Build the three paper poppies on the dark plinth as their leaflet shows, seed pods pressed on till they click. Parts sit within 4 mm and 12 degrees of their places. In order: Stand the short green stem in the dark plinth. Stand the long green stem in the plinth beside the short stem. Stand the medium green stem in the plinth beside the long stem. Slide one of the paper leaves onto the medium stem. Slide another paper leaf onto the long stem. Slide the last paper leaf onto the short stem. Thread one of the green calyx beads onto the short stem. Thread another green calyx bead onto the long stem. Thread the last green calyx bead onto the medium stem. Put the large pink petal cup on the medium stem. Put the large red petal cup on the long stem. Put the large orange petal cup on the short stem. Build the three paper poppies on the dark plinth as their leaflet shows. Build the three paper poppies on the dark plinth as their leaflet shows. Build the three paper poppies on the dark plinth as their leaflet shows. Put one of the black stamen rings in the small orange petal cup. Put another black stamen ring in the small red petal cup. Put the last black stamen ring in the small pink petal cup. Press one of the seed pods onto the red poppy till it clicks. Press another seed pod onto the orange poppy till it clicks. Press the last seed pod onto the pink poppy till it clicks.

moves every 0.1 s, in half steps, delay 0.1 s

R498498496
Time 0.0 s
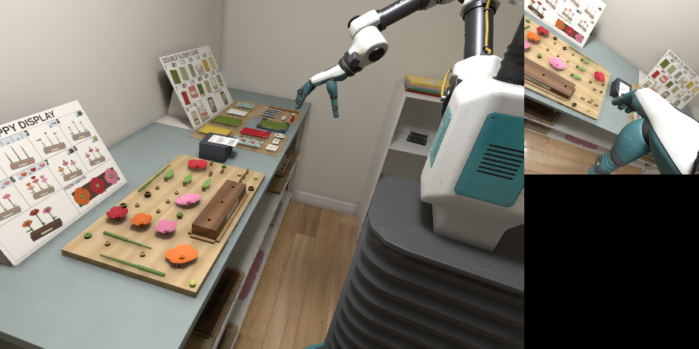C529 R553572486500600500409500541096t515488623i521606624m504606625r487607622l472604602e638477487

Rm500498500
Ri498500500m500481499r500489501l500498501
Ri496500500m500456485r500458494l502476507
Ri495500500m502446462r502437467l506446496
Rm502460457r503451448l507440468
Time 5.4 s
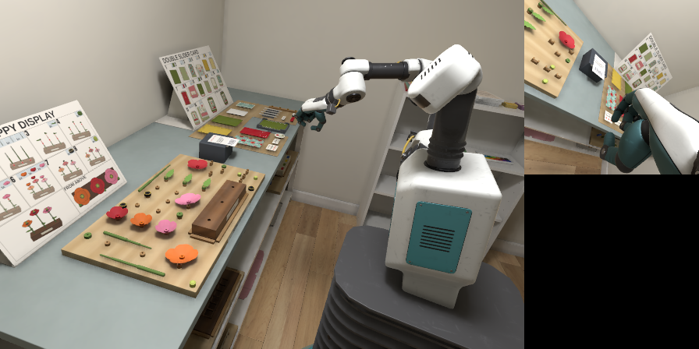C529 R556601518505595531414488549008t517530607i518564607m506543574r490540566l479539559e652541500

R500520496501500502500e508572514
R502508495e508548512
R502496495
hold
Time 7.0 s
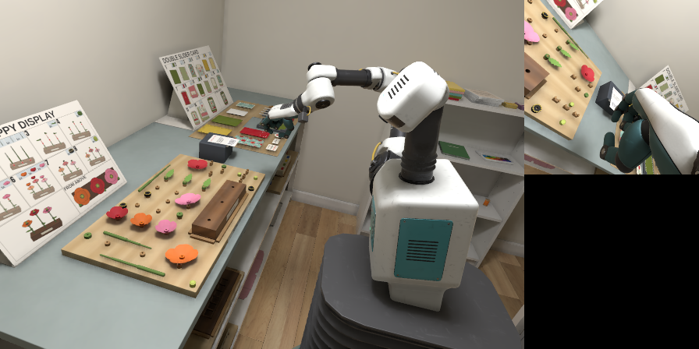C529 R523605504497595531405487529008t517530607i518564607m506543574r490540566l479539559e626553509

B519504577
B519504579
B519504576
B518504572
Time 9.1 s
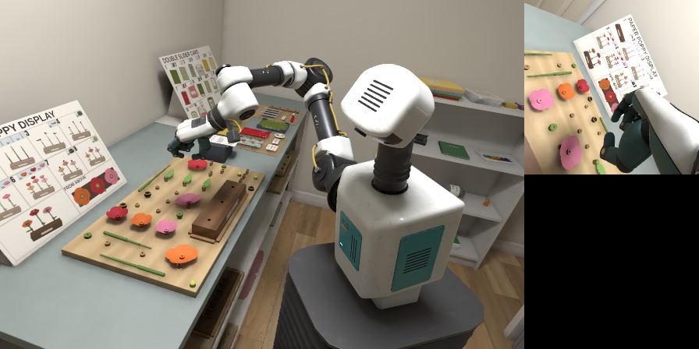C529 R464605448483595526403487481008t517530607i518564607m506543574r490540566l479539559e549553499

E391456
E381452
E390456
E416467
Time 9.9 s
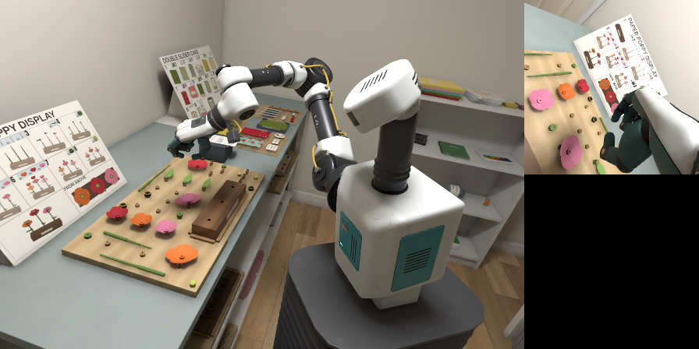C529 R464605448483595526403487481008t517530607i518564607m506543574r490540566l479539559e549553499

hold
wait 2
R481508511497506497500
R456524528495512494500
R432542550491518491500
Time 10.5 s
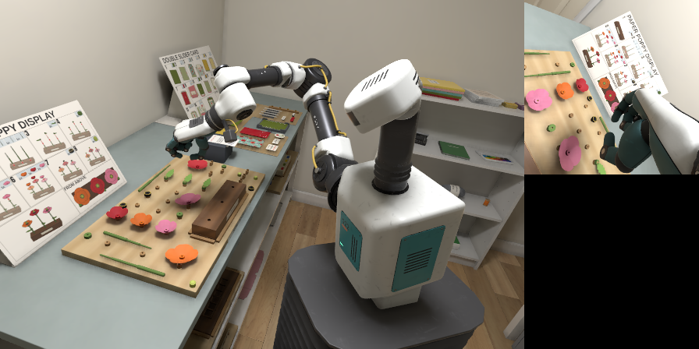C529 R461606450485596525402489484008t517530607i518564607m506543574r490540566l479539559e548554499

R418552563487524490500
R413558571485526491500
R416560577486526493500
R420562581485524496500
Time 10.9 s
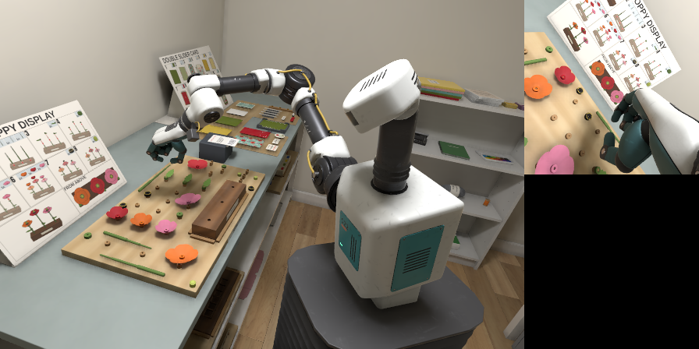C529 R445618463496598518400495501008t517530607i518564607m506543574r490540566l479539559e537559499

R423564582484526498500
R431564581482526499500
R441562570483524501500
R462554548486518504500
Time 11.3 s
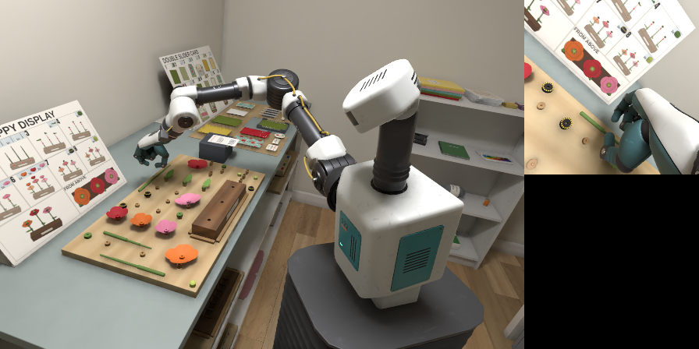C529 R429633480501600506402500520008t517530607i518564607m506543574r490540566l479539559e527563497

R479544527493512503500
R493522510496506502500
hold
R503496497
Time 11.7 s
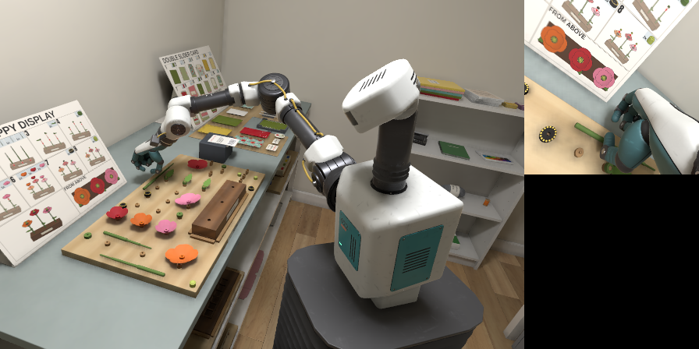C529 R425641485500600500404500527008t517530607i518564607m506543574r490540566l479539559e522566496

hold
R503496497498504501500
R506494489490516498500
R508492479480532494500
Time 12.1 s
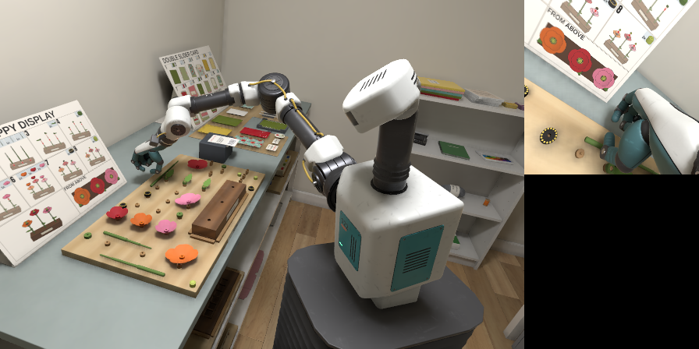C529 R425641484500600499404501529008t517530607i518564607m506543574r490540566l479539559e522566495

R509490470471546493500
R509490465468554492500
R512490462465558491500
R513490459465560489500
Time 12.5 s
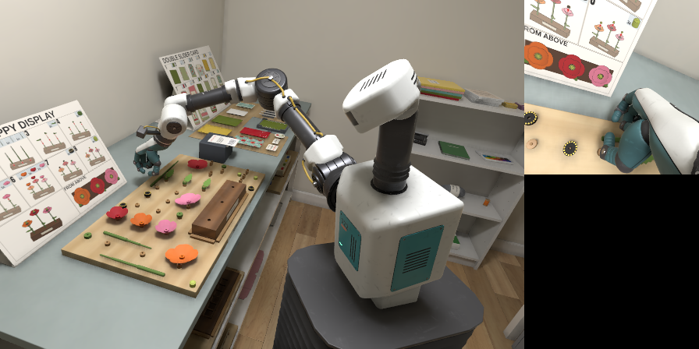C529 R426640477502597478420515558008t517530607i518564607m506543574r490540566l479539559e519563492

R513490459467560490500
R513490459469560490500
R514492459467560490500
R514492459467560490500
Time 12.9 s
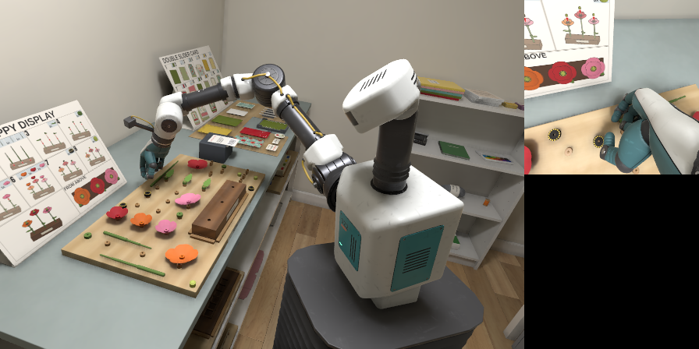C529 R428638468493589456452536580008t517530607i518564607m506543574r490540566l479539559e517559488

R514492459468560488500
R514490457470560487500
R514492457470562487500
R516494458472562486500
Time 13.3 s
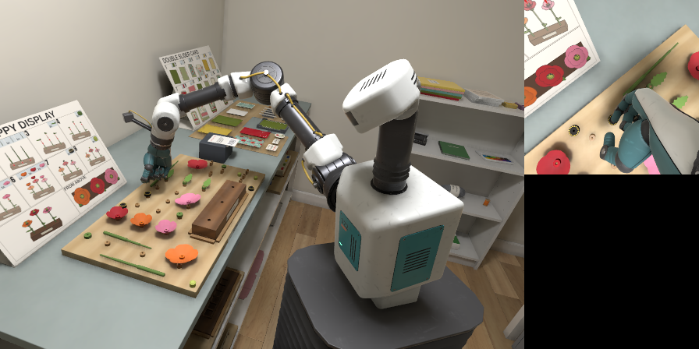C529 R429637459478579443493557582008t517530607i518564607m506543574r490540566l479539559e515557485

R516492458475562487500
R516492458474562485500
R516492458474560485500
R516494458474562485500
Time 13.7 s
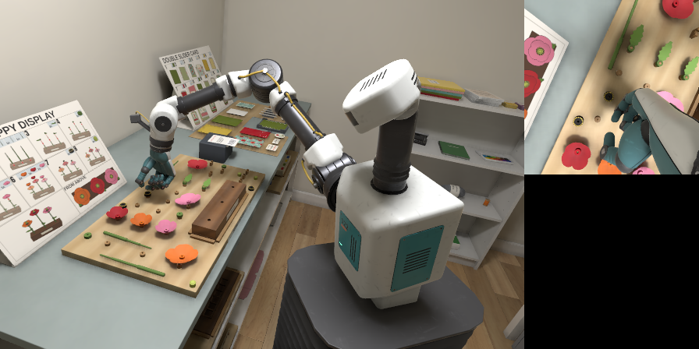C529 R431636450459571443533570563008t517530607i518564607m506543574r490540566l479539559e514555483

R518494457475562483500
R516492458477562482500
R516492458478562481500
R514492459478562481500
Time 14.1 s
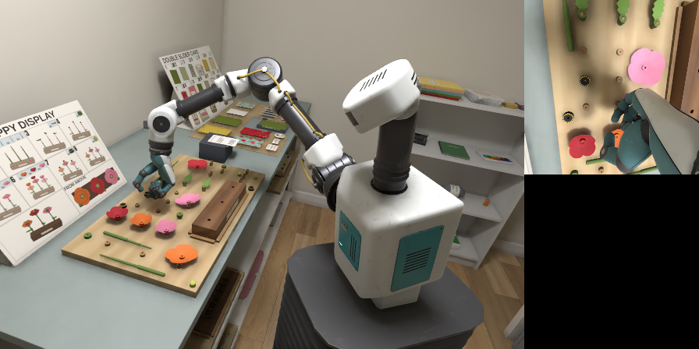C529 R434635442444568453563572529008t517530607i518564607m506543574r490540566l479539559e513553481

R514494459478562479500
R514494459478562479500
R513496459479560478500
R511496460481560476500
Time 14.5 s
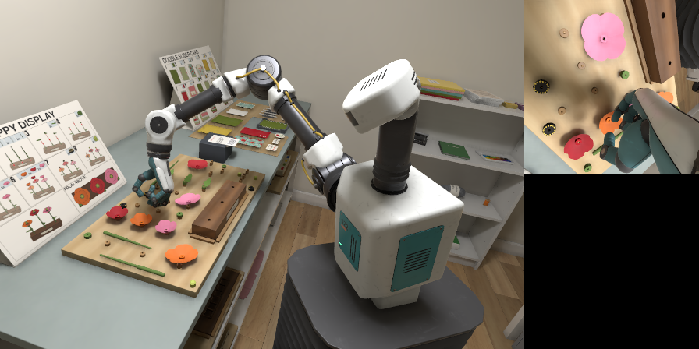C529 R436635434437572470577562486008t517530607i518564607m506543574r490540566l479539559e512552478

R508496459481562476500
R507498457481562476500
R506500460482560475500
R505502463482560473500
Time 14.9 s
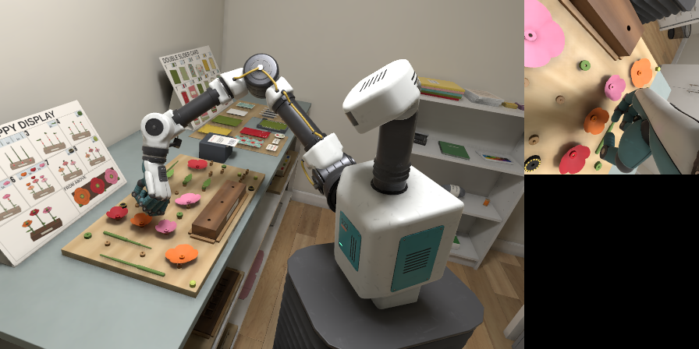C529 R437635426441580488571543444008t517530607i518564607m506543574r490540566l479539559e510550474

R503502463482560473500
R503504463483560472500
R502504464483560472500
R500506465483560472500
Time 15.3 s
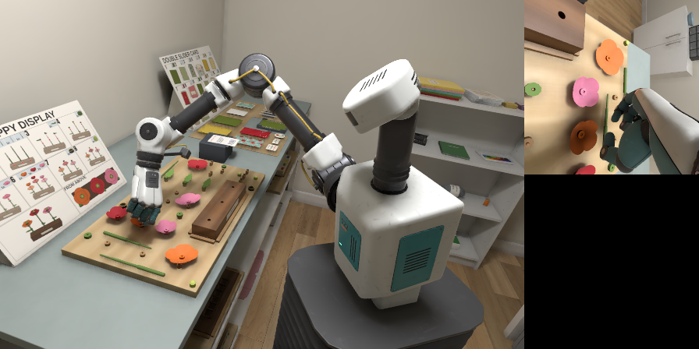C529 R438637419456590500546523414008t517530607i518564607m506543574r490540566l479539559e507549470

R501508467485560472500
R500506470485560472500
R497506473485560472500
R497508477487558471500
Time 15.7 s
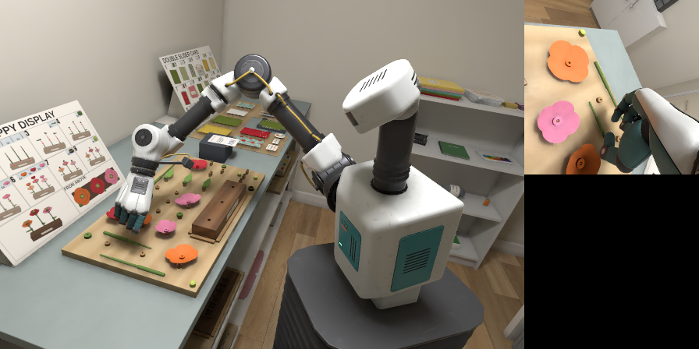C529 R438639413477597505508507401008t517530607i518564607m506543574r490540566l479539559e505549466

R498508481488552473500
R498508486489544476500
R498512490494530485500
R499514494497518493500
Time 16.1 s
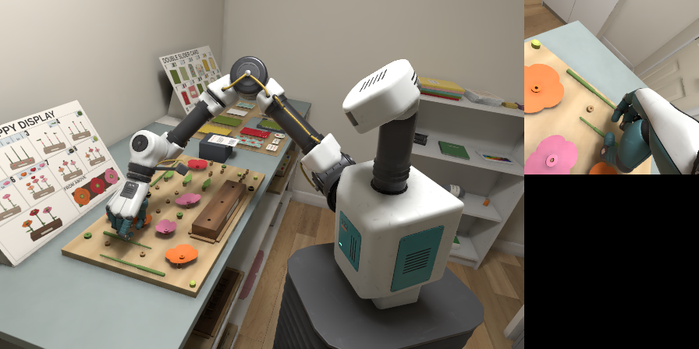C529 R438642410498600501473500404008t517530607i518564607m506543574r490540566l479539559e503550464

hold
R504500498499502498500
hold
hold
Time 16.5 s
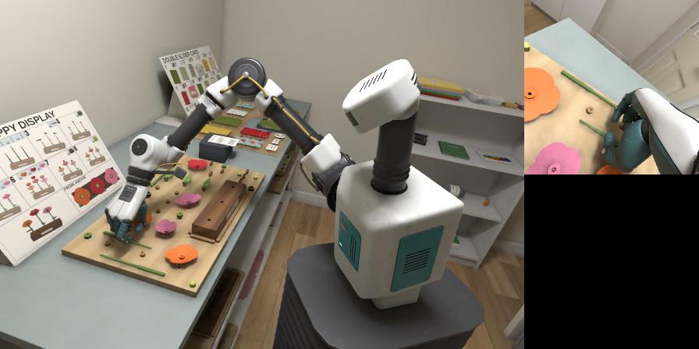C529 R438644409501600500468500405008t517530607i518564607m506543574r490540566l479539559e502551463

hold
hold
R504496500
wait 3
R504510498
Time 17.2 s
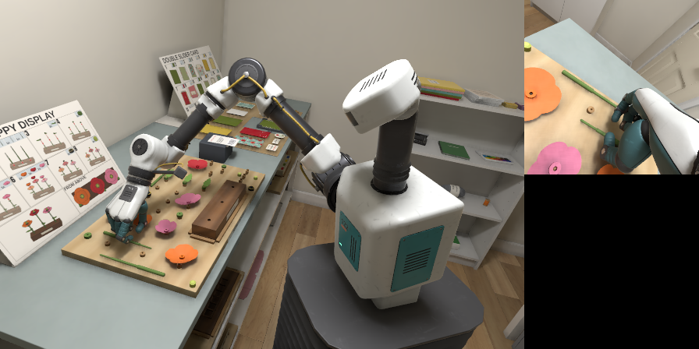C529 R438644409500600500468500405008t517530607i518564607m506543574r490540566l479539559e502551463

R504522500
R505528502
R504526500
R504522500
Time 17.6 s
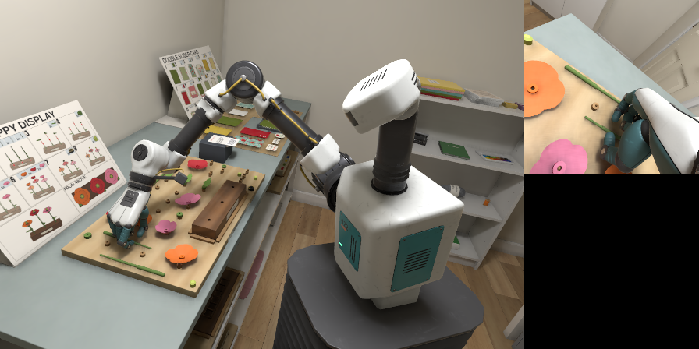C529 R438649410501600500468500405008t517530607i518564607m506543574r490540566l479539559e500553463

R502516499501502502500
hold
R504500498
Ri499500501
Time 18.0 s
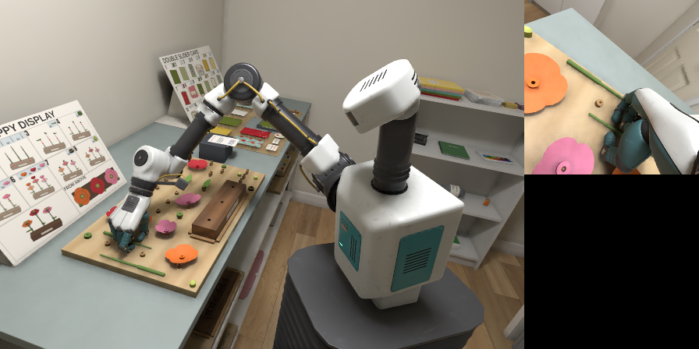C529 R438652410500600500467500406008t517530606i518564607m506543574r490540566l479539559e499554463

hold
hold
Rt500503500i500497501
Rt500505500i500496501
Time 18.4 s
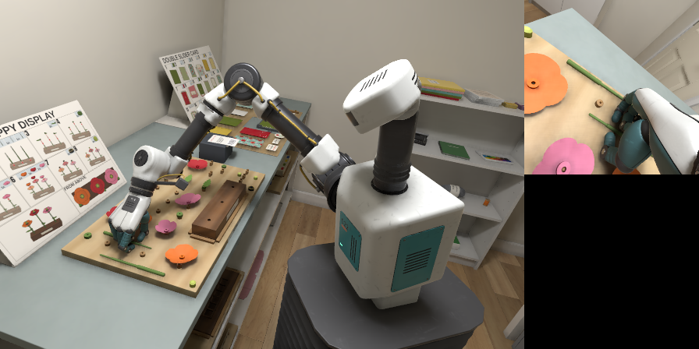C529 R438652410500600500467500405008t517530606i518563607m506543574r490540566l479539559e499554463

Ri500495501
Ri500495500
Rt500502500i500495500
Ri500495500
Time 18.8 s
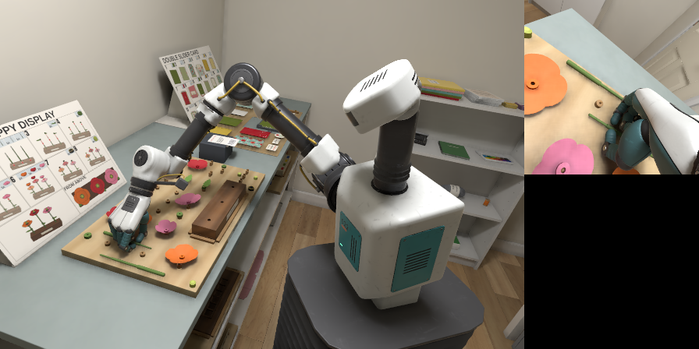C529 R438652409500600500467500405000t517535606i518558608m506543574r490540566l479539559e499554463

Rt500497500i500496501
Ri500496501
Rt500498500i500498500
Rt501504498i501498498r500500499
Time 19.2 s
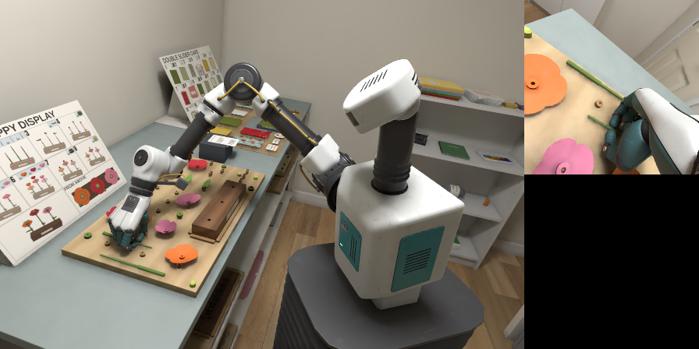C529 R438652409500600500467500406000t517533606i519554608m506543574r490540566l479539559e499554463

Rt501509496i501494496m500500497r500500497l500500498
Rt502512494i502492495
Rt501510496m500500497r500500497l501500497
Ri501491495m500500497r500500497
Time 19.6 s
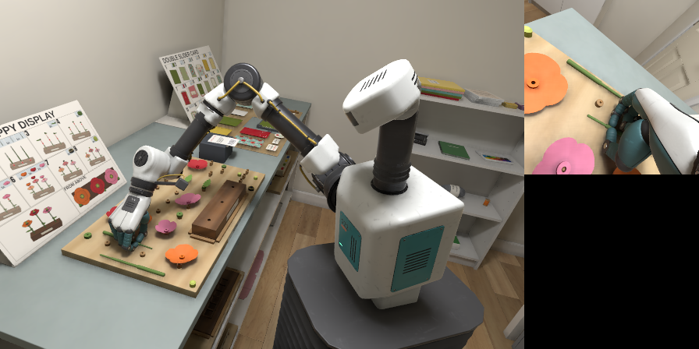C529 R438652410500600500467500406000t518537605i522553607m506543571r490540563l479539558e499554463

Rm500500497l501501497
Rm500500497r500500497
Rm500500497l500500498
Rm500500497r499500497l500500498
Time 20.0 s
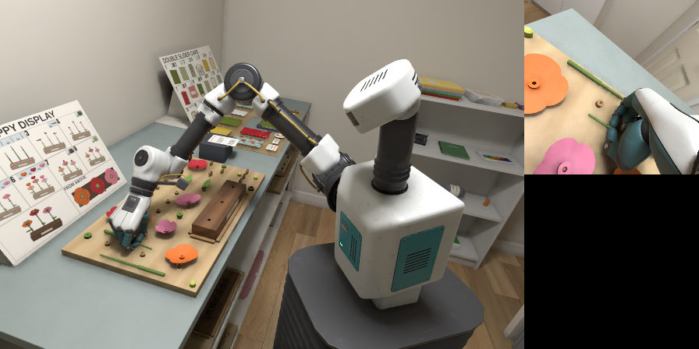C529 R439652410500600500467500405000t517538605i519553607m506543567r491540560l479540554e499554463

hold
Rt502509496m500501498r500501498l500501498
R502498499
R502490499
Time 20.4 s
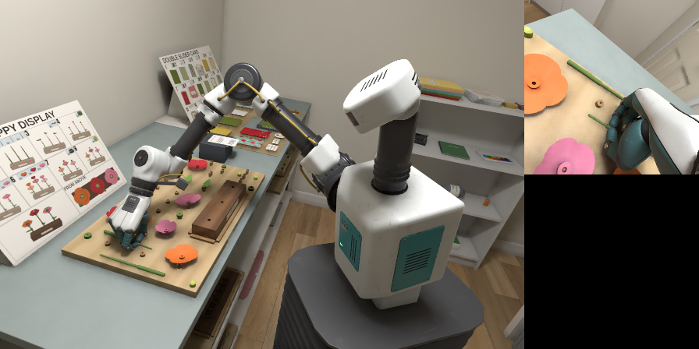C529 R439652410500600500467500405000t517538605i519553607m506544564r490541557l479540552e499554463

R502482499m500501499r499501499l500501499
R502474499
R504468498
R504460498r500502499
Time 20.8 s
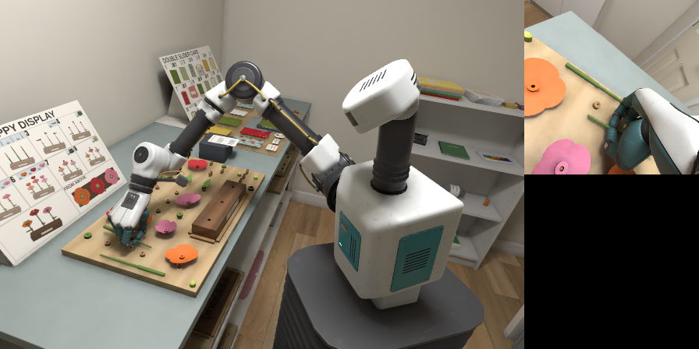C529 R438649410500600500467500405000t517538605i519553607m506545563r490542556l478541551e500553463

R502464499
R502478499
hold
hold
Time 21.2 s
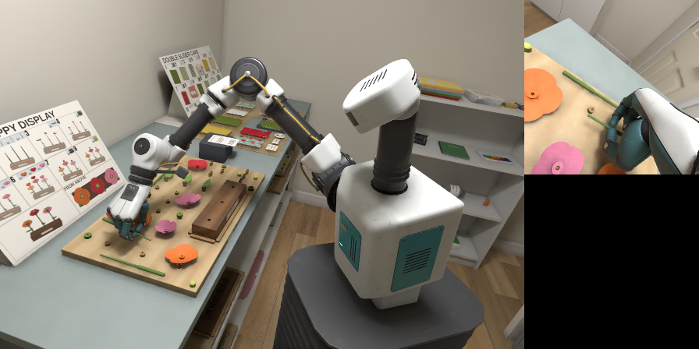C529 R439643410500600500467500405000t517538606i519553607m506545563r490543556l478541551e502551464

Ri502490494l501499502
R502496499
Rl501499502
Rl501499501
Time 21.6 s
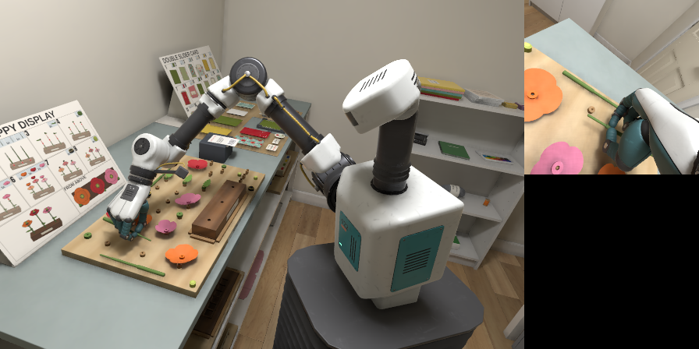C529 R438643410500600500467500405000t517538606i519553608m506545563r490543556l479540552e502551464

Rl501499501
Rl501499501
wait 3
R502480499489506496500
R503464501479512492500
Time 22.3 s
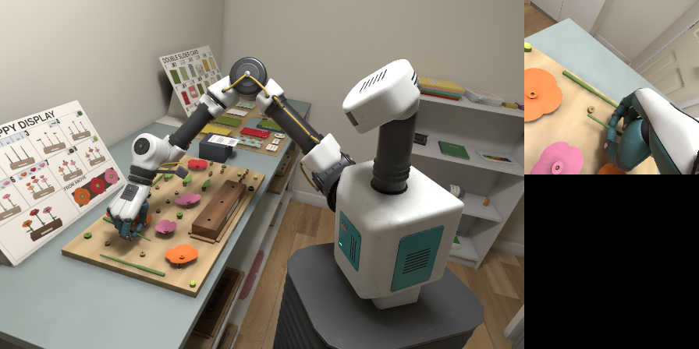C529 R438644410500600500467500405000t517538606i519553608m506545563r490543556l479539553e502551464

R502446504470518487500
R503440503464522483500
R503444501467522484500
R502458499475516487500
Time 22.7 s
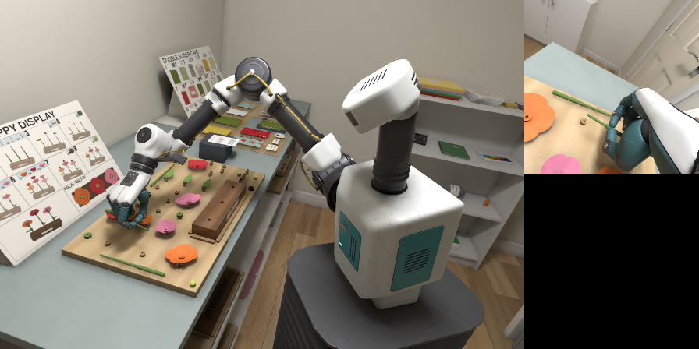C529 R439634409507598480456485412000t517538606i519553608m506545563r490543556l479539553e506552472

R502474499486508493500
hold
hold
hold
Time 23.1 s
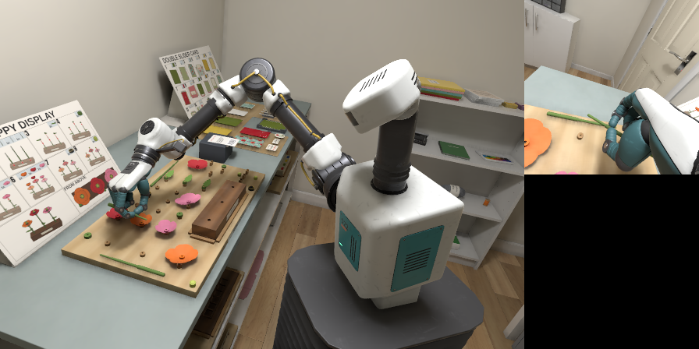C529 R439629409511594468448478417000t517538606i519553608m506545563r490543556l479539553e508553476

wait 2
B500505496
B499514488
B498525479
B498535471
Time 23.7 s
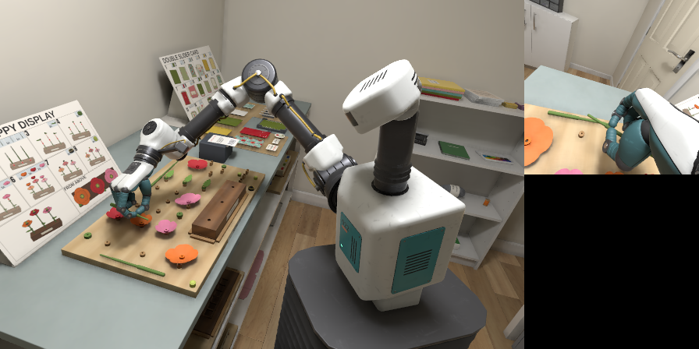C529 R440629410511594467446478419000t517538606i519553608m506545563r490543556l479539553e511553474

B499544464
B499551457
B498558452
B498563447
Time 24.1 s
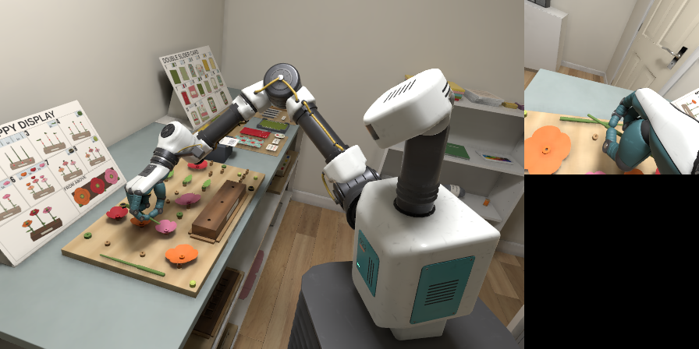C529 R449629407507594467438478425000t517538606i519553608m506545563r490543556l479539553e525553465

B499566444
B499569441
B499570442
B499569443
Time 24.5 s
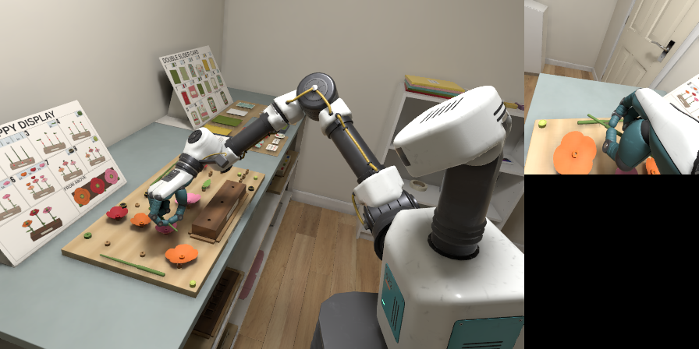C529 R462629403501594466426478437000t517538606i519553608m506545563r490543556l479539553e545553448

B499565445
B498560449
B498554454
B498548459
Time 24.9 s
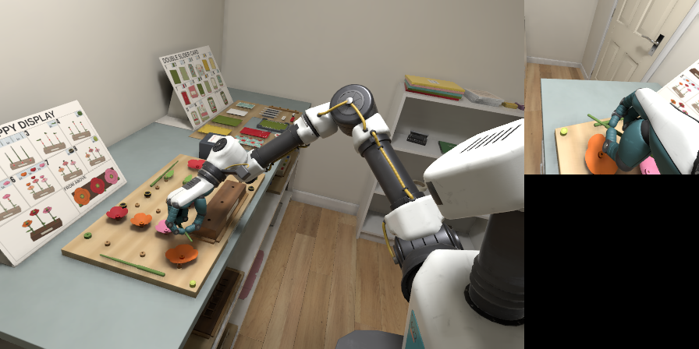C529 R473629397496594466417478449000t518538606i519553608m506545563r490543556l479539553e563553428

B499539467
B499530475
B499520484
B499510491
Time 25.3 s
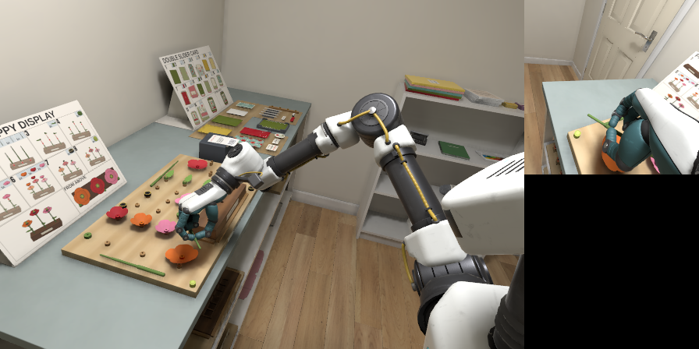C529 R478629393493594467412478457000t518538606i519553608m506545563r490543556l479539553e572554414

hold
hold
hold
hold
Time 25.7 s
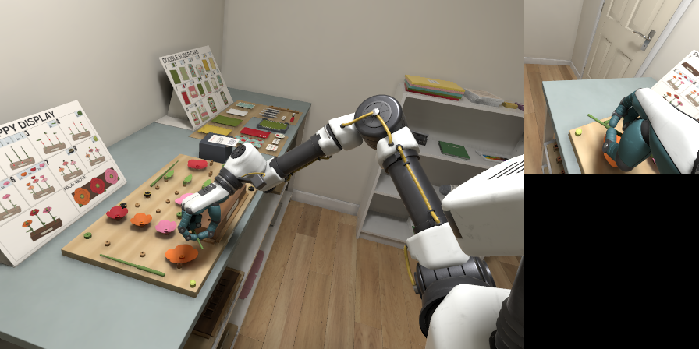C529 R479629394492594466412478458000t518538606i519553608m506545563r490543556l479539553e573554412

R502488508488506499500
R502482526471514500500
R504476544455522499500
R504470551446528498500
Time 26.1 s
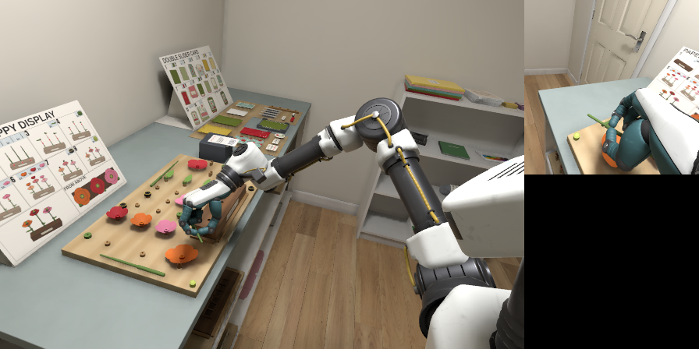C529 R479627396490589455410473467000t518538606i519553608m506545563r490543556l479539553e575556414

R505468554443528498500
R505468554441528499500
R505470554441528499500
R507470555442528497500
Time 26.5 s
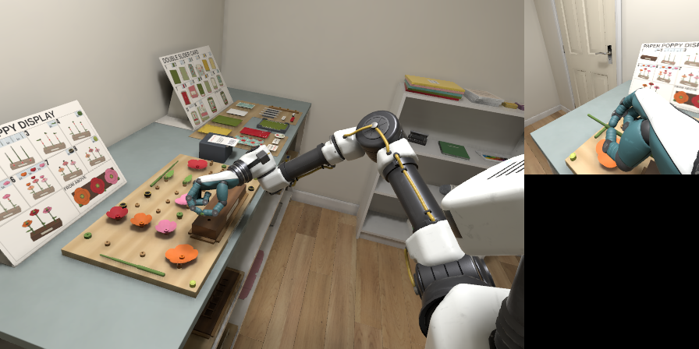C529 R479620407479563426406467499000t518538606i519553608m506545563r490543556l479539553e579564419

R508472553440526496500
R508472553439526498500
R506476549441524499500
R507480548441524499500
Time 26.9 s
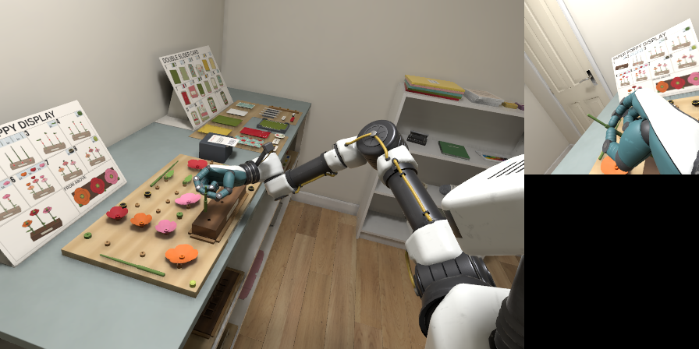C529 R480613418464528411408475530000t518538606i519553608m506545563r490543556l479539553e583570422

R506490538443522498500
R506500528449518497500
R503508517463512497500
R503514507478508497500
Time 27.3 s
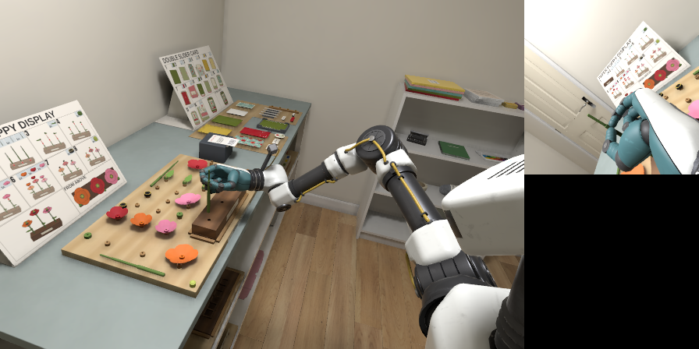C529 R480611427451494413413492549000t518538606i519553608m506545563r490543556l479539553e584574423

R503510499488504499500
hold
hold
hold
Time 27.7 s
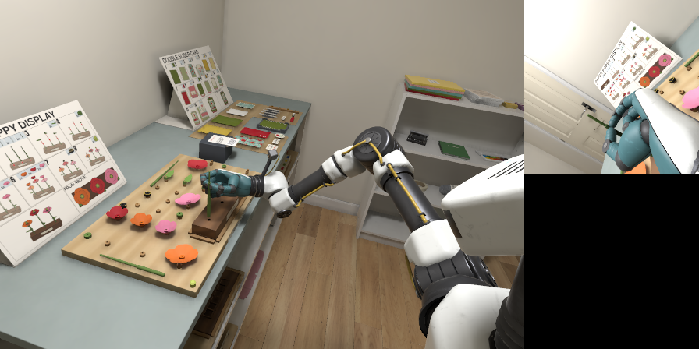C529 R480613427449487415414497552000t518538606i519553608m506545563r490543556l479539553e582575423

hold
hold
R502494497
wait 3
R504504498
R506510499
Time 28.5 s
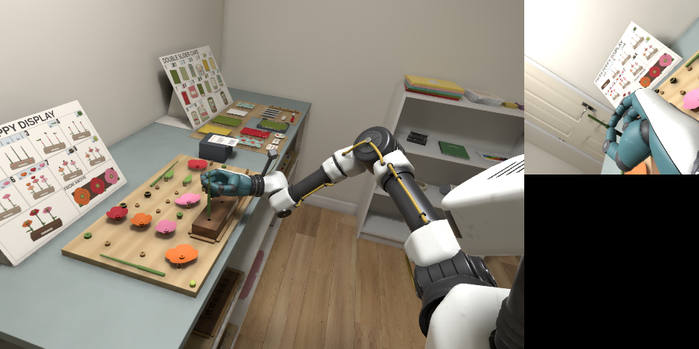C529 R480613427449487415414497552000t518538606i519553608m506545563r490543556l479539553e582575423

R506510499
R504506498
R502502497
R502502497
